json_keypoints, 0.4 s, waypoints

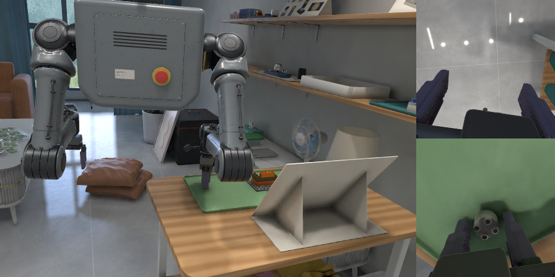R 203 -235 27, 0 0 -100, -97 23 0, 46. L 249 302 65, 0 0 -100, 0 -100 0, 94. Base. Camera -943 -84 591, 94 -12 -31, -10 -99 8
{"right": {"points": [203.1, -235.4, 147.0, 234.5, -242.8, 26.9, 170.7, -227.8, 27.2]}, "left": {"points": [249.1, 302.4, 185.3, 249.1, 245.4, 65.3, 249.1, 359.4, 65.3]}, "base": [0.0, 0.0, 0.000]}

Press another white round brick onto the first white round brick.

{"right": {"points": [203.1, -235.5, 147.0, 212.4, -237.6, 27.0, 192.8, -233.0, 27.0]}}
